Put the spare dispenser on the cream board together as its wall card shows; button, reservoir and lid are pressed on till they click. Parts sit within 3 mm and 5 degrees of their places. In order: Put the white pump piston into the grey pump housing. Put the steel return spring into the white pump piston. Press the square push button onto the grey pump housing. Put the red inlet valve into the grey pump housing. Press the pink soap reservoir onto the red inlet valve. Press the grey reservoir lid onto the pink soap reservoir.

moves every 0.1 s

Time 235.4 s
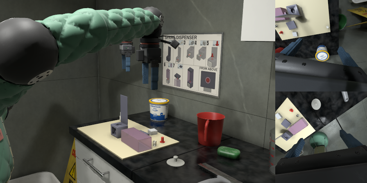C512 R511543479500600500521500402110e447507371 L485544604500600500479500598110e378510668

R499499499 L499499499
B495498500
B484493500
B470487500
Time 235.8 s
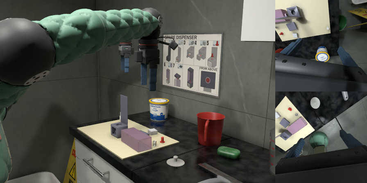C512 R508544477499600499521500402110e444507369 L482545602499600500479500598110e375510666

L494494496 B459482500
B455480500
B458481500
B469486500
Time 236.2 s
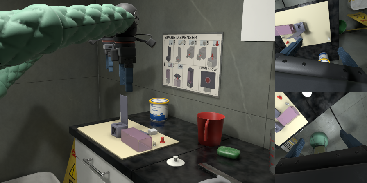C512 R491542465500600500521500402110e428507357 L465542589501600500479500598110e359510655

B484493500
hold
hold
hold
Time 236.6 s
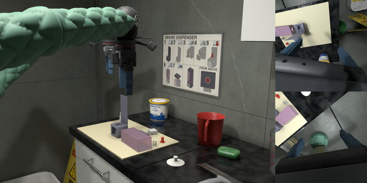C512 R491544464499600500521500402110e426507356 L465545589499600500479500598110e357510652

hold
hold
hold
hold
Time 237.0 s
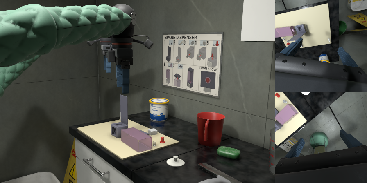C512 R489543463500600500521500402110e425507355 L463543588500600500479500598110e356510652

R501500501
hold
hold
R498498499 L499504502501496498493
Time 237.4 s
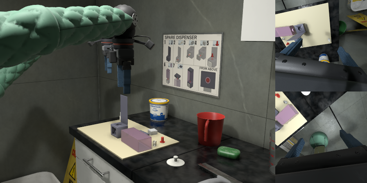C512 R489543463500600500521500402110e425507355 L464544588500600500479500598110e356510652

L502511505501491496483
L505516508501486494500
L506519510502484493473
L506521511503484494500e500503502
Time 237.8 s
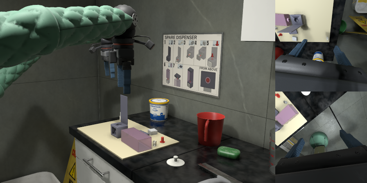C512 R489543463500600500521500402110e426507355 L466552592508600503459500591083e354512654

L506521512504484494491
L506520511504483493500
L506520511504483493490
L506522512504484494500
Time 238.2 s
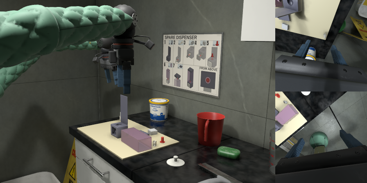C512 R489543463500600500521500402110e426507355 L469560597514598511441500580064e352513656

L506523512505484494490e507501498
L506523513505483495500e508499496
L506522513506483495491
L506523514506483495500e515506497
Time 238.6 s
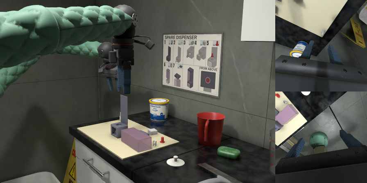C512 R489543463500600500521500402110e426507355 L472572603518595524421500561045e353514655

L506524514506484495493e518516502
L506525514506484496500e520516501
L506524514507483497495e521509496
L505522513507484497500e522510495
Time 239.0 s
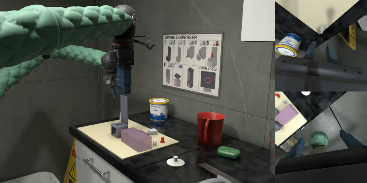C512 R489543464500600500521500402110e426507355 L475583609516592537408500540033e358518656

L504522512507484497500e523517498
L503520511506484497500e523514496
L503518510506485498500
L502513508505489499500
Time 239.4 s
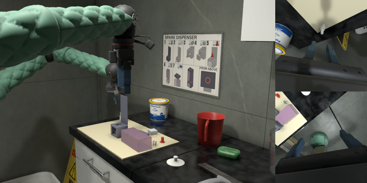C512 R489543463500600500521500402110e425507355 L477592614509588547402500519033e365522655

L501508505504493500500
L499503502502496500500
hold
hold
hold
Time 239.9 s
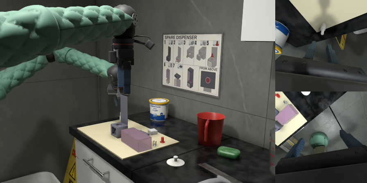C512 R489543463500600500521500402110e425507355 L477594615507586550401500514033e367523654

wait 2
L499498499
L498497499
hold
L499498499
hold
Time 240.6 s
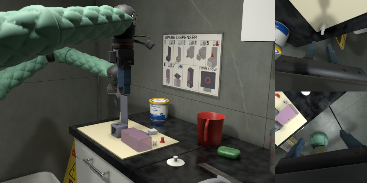C512 R489543463500600500521500402110e425507355 L477593615507586550401500514033e367522654

hold
L500507499
L500515499
L500519500
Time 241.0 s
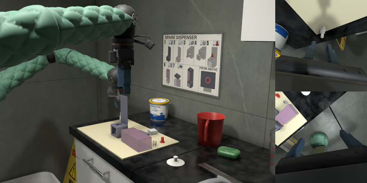C512 R489543463500600500521500402110e425507355 L478598615506586550401499514033e368524654

L500519500500500499500
L500517500
L499513499
L499506499
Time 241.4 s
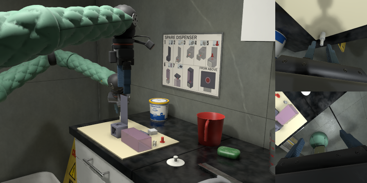C512 R489543463500600500521500402110e425507355 L478605615507586550401500514033e370527655

Le507500496
hold
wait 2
L499498500
hold
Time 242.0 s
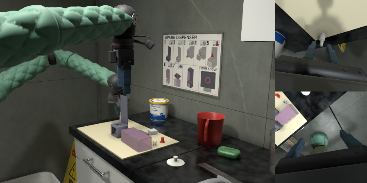C512 R489543463500600500521500402110e425507355 L478605615507586550401500514033e370527654

L499498500
hold
hold
L499498500500500500474
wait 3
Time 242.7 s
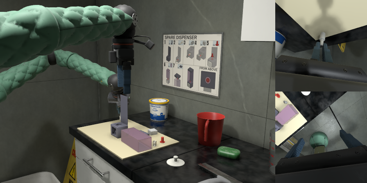C512 R489543463500600500521500402110e425507355 L478605615507587550401500514009e370527654

hold
hold
L499492499499498500500
L498482498498496500500
L496479495495492500500
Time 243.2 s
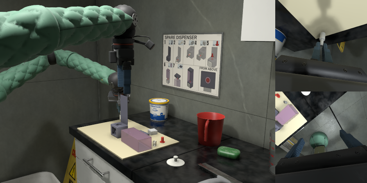C512 R489543463500600500521500402110e425507355 L478603615506587549401500512009e369526654

L493485493492488501500
L492492492490485500500
L492495491489483500500
L492497491489483499500e504505500
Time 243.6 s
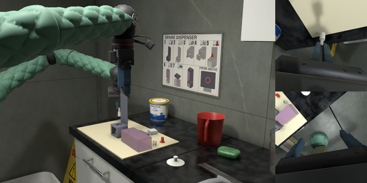C512 R489543463500600500521500402110e425507355 L475598612497593537400500491009e368527655

L493497490490483498500
L492498489490483498500
L491499486490483498500
L491499484491483497500
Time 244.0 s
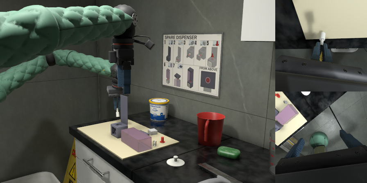C512 R489543463500600500521500402110e425507355 L472598607492597521406500466009e366529657

L491499482492483496500
L490500479492482496500e498503503
L489500478493483495500
L489500476493483495500
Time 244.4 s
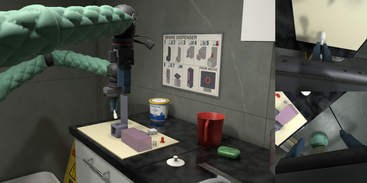C512 R489543463500600500521500402110e425507355 L468598599495600508418500443009e363530659

L488500475493482495500
L488500474494482495500
L488501473495482495500
L488502472495482495500e499499500
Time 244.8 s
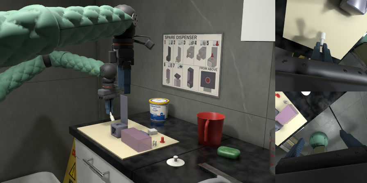C512 R489543463500600500521500402110e425507355 L463599588501600499435500424009e360531661

L487501471495482494500e499496498
L487501471496482494500
L487501470497482494500
L487502469497482493500
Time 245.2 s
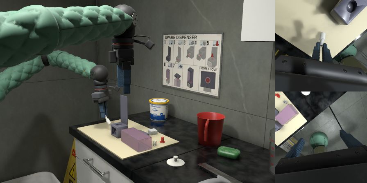C512 R489543463500600500521500402110e425507355 L458600576511599495458500409009e358529661

R499499499 L489502470497482492500
L490503472497482492500
L492503474498483491500e509490492
L494503476498483490500
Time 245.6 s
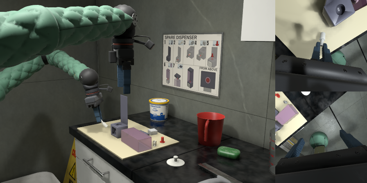C512 R489543463500600500521500402110e426507355 L454602564524597496483500401009e358526659

L495503477499483490500
L497504479500484489500
L499503480500485488500
L500503481500485487500
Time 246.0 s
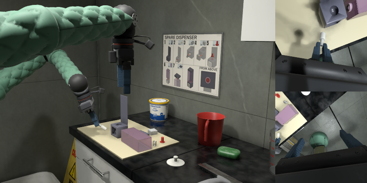C512 R489543463500600500521500402110e426507355 L453604555540592503507500400009e363521655

L501504483501485487500e525488480
L502504485503486487500
L504504486504486487500
L505504488504487486500
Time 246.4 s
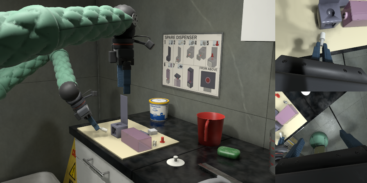C512 R489543463500600500521500402110e426507355 L455606549554582516528500404009e374515646

L507504490505487485500
L508503492506487485500e538494467
L508504492507488486500e540495463
L508504493507489486500e539498463
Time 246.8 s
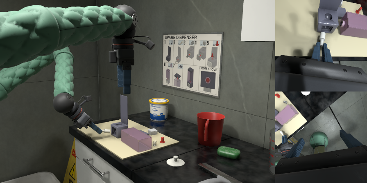C512 R489543463500600500521500402110e426507355 L458608545566568533545500411009e388512633

L509503495508490486500e538501463
L508503497507491489500e532502467
L505502497505493492500
L503500499504496494500
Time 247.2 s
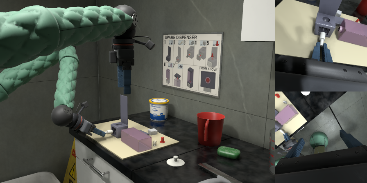C512 R490543463500600500521500402110e426507355 L462610543570553548556500417009e401512619

L500499500502498497500
hold
hold
hold
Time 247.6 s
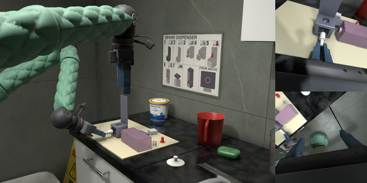C512 R489543463500600500521500402110e425507355 L462610543571550550558500418009e402512617

hold
hold
L499499501
hold
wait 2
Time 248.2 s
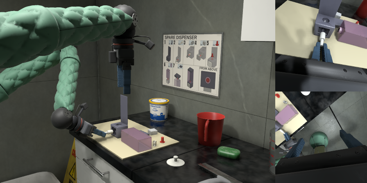C512 R489543463500600500521500402110e425507355 L463610543571550550558500418009e402512617

L504499505
L510500509500500501500
L512500510
L510499509
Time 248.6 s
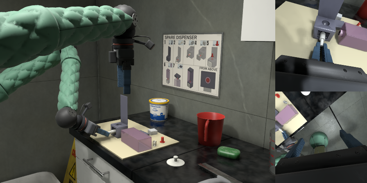C512 R489543463500600500521500402110e426507355 L467611546570551550558500418009e401513620

L509498508e499503503
L508498507e500502502
L509498507e500504503
L508499507e501505504
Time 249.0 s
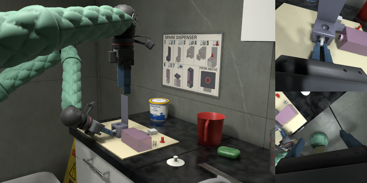C512 R489543463500600500521500402110e425507355 L471610548570551550558500418009e400513621

L505499505
hold
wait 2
L499498501
L500499502
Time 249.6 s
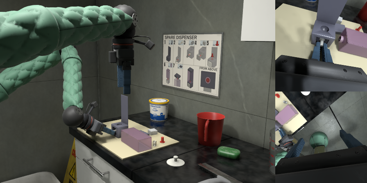C512 R489543463500600500521500402110e425507355 L472610549570551550558500418009e400513622

L500499502
hold
hold
L499498500500500500507
hold
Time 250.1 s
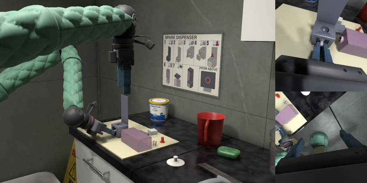C512 R489543463500600500521500402110e425507355 L472610550570551550558500418009e400513622

L499499501
hold
hold
hold
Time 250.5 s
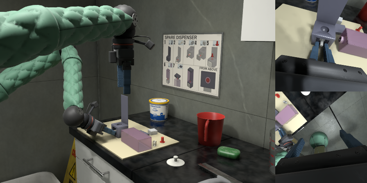C512 R489543463500600500521500402110e425507355 L472610550570551550558500418016e400513622

L492489496
L486479491499500500504
L487477487496502505500e490490502
L493482487493504510508e487493508
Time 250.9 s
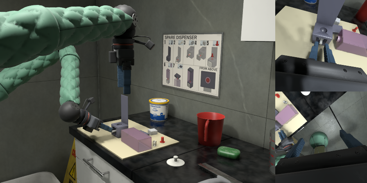C512 R489543463500600500521500402110e425507355 L469605546569554548557500418020e397510623

L501487488491505513500
L507491489491505515503
L512492489491506515500
L517491488491506515500
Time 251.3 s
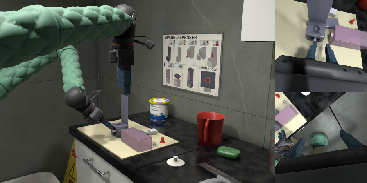C512 R489543463500600500521500402110e426507355 L471600541560572535550501414027e392510627

L520490487491506515500e504508502
L523490486491506516504e509509498
L524490486492506515500e514512496
L525490487492506516500e518515493
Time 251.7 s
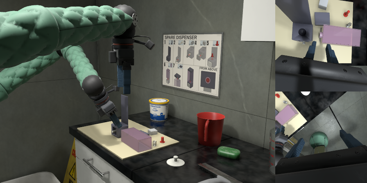C512 R489543463500600500521500402110e425507355 L481597535543588521543501409031e394512627

L526491487492506516500
L525493488493506516503
L524494490494506516500
L522496491494506516500
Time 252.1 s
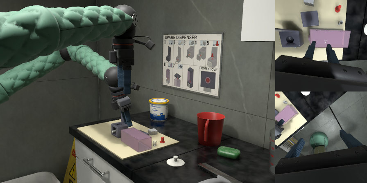C512 R490543463500600500521500402110e425507355 L492594530522597509534501406034e402518623

L521498492494506516500
L521499493494507516500
L520501493495507516500
L519501495496507516500
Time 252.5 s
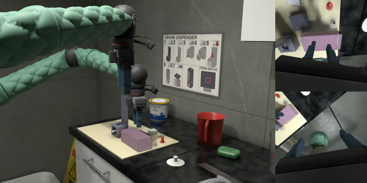C512 R489543463500600500521500402110e425507355 L502594526498600500525500403034e413527616

L519502495497507516500
L518503496497507517503
L517505497497507517500
L516505498497507516500
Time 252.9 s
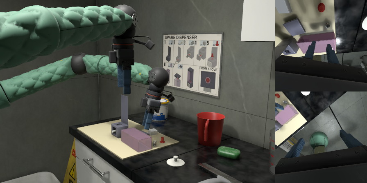C512 R489543463500600500521500402110e425507355 L510596524473596497514500401037e423535604

L515504499498506516500e528524458
L514504499499506514500e525522457
L510503499499505511500
L506502500500504508500
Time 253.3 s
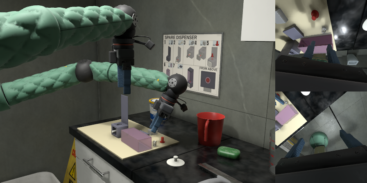C512 R489543463500600500521500402110e425507355 L516598523453588497506500400037e432542590

L502500501
hold
hold
L499498501
